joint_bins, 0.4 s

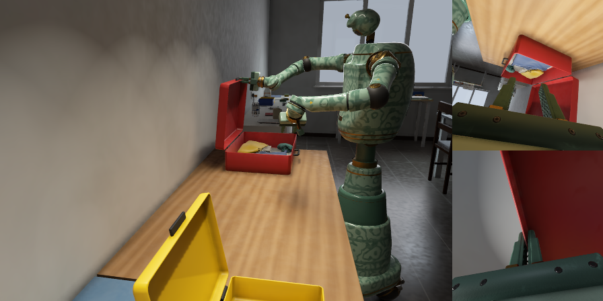R joints 93 50 -112 92 -1 -69 48, 680 -354 472, 97 -22 8, 8 -2 -100, 4. L joints 45 64 -54 91 142 -77 -56, 446 272 290, 7 -77 -64, 100 8 0, 43. Torso joints 469. Base. Camera 635 1875 621, 6 -96 -26, -100 -6 -1

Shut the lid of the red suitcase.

114 139 130 153 106 91 150 10 128 128 128 128 128 128 128 100 129 128 128 128
